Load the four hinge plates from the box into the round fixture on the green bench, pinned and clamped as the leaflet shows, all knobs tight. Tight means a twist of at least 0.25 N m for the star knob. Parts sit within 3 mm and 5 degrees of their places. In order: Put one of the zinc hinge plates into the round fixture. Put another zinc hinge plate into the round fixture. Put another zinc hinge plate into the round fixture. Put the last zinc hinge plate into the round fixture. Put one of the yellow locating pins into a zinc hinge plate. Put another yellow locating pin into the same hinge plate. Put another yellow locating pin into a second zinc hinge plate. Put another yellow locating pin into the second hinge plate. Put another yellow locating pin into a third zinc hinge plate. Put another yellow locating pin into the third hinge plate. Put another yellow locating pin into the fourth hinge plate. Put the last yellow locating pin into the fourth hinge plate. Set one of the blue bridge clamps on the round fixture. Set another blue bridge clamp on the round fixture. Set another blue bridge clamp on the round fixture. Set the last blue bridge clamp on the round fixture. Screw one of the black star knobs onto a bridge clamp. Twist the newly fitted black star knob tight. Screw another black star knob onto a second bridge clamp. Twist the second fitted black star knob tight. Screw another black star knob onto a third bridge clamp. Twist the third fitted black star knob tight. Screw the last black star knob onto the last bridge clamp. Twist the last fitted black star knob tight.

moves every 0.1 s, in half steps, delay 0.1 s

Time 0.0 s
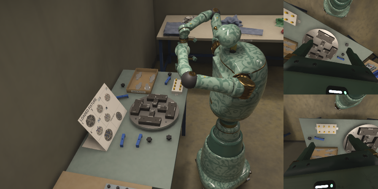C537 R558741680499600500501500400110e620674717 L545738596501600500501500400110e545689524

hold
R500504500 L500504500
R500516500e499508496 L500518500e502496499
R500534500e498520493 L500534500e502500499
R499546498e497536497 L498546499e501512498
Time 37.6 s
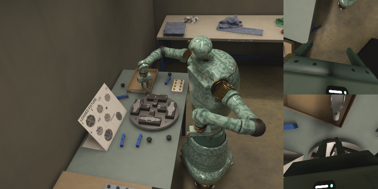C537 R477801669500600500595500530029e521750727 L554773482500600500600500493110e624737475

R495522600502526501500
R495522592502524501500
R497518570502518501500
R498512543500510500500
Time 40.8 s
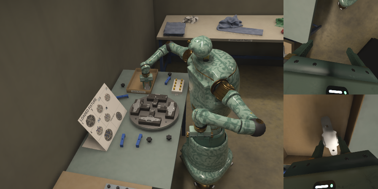C537 R479821697500600500600500506046e536745737 L554773482500600500600500493110e624737475

R500436500500480500500
R499428498500470500500
R497430495500464500500
R498434493501464498500
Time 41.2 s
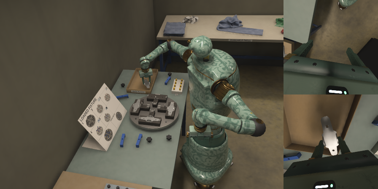C537 R479807697500600500597500523046e538741738 L554773482500600500600500493110e624737475

R496438491501464498500
R494440486498464499500
R493442481498464499500
R491446475500464500500
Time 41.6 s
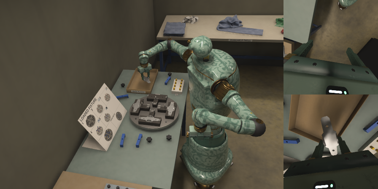C537 R478794694500600500587500549046e537739738 L554773482500600500600500493110e624737475

R486464461500464500500
R483484450500464500500
R482510447500464500500
R484530454500468500500
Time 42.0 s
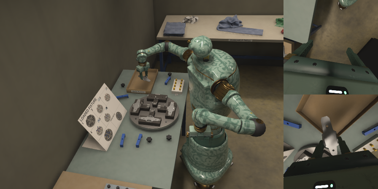C537 R475788685500600500571500571046e530742734 L554773482500600500600500493110e624737475

R488534468500476500500
R493526479500484500500
R498514491499492502500
hold
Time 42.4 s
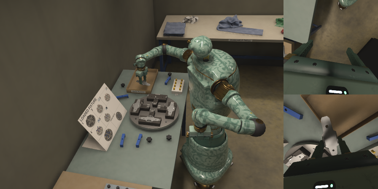C537 R473794679501600501558499581046e524747729 L554773482500600500600500493110e624737475

R502498501
hold
hold
B501504496
B502513488
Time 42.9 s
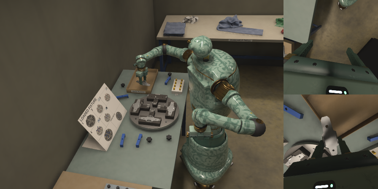C537 R473795679500600500558500581046e524747729 L554773482500600500600500493110e624737475

B503522479
B505531472
B506539465
B507545458
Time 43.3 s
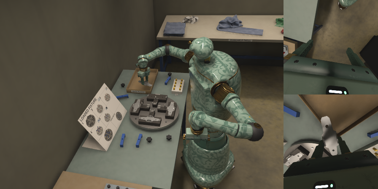C537 R478795678500600500563500578046e532747725 L548772476500600499599500487110e617737465

B508551452
B510556448
B510559445
B510560445
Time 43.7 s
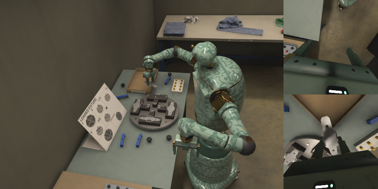C537 R490794673500600500573500569046e551747712 L531772464500600499596500473110e598737443

B511560445
B510558446
B509555449
B509550453
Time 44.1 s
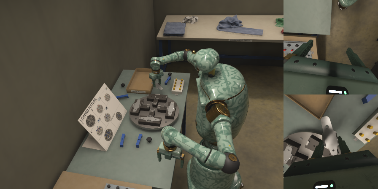C537 R503794665500600501583500556046e570747694 L509773452500600500591500458110e572737421

B508544459
B506537466
B504530473
B502521481
